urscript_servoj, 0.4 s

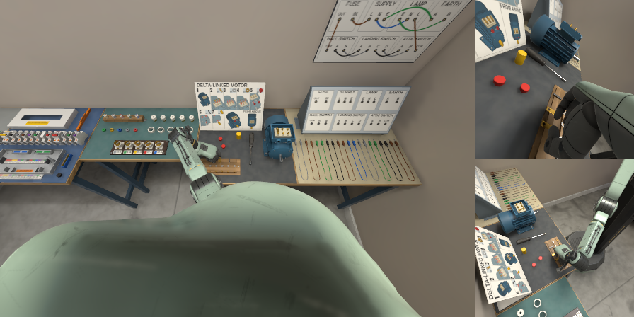R joints -49 31 54 -31 -107 124, 502 322 40, 0 -1 -100, 22 -98 1, 6, tips 22 38 129, 24 74 131, 8 52 89, -13 48 79. Torso joints 752. Base. Camera 92 21 914, 46 15 -88, 31 -95 0
servoj([-0.8634, 0.5401, 0.9389, -0.5350, -1.8645, 2.1590])
rq_move(241)
set_thumb([0.022, 0.038, 0.129])
set_index([0.024, 0.074, 0.131])
set_middle([0.008, 0.052, 0.089])
set_ring([-0.013, 0.048, 0.079])
set_torso([0.752])
set_base([0.000, 0.000, 0.0000])

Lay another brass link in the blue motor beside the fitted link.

servoj([-0.8680, 0.5481, 0.8852, -0.5188, -1.8239, 2.1878])
set_thumb([0.023, 0.037, 0.129])
set_index([0.024, 0.074, 0.130])
set_ring([-0.014, 0.048, 0.079])
set_base([0.000, 0.000, 0.0002])
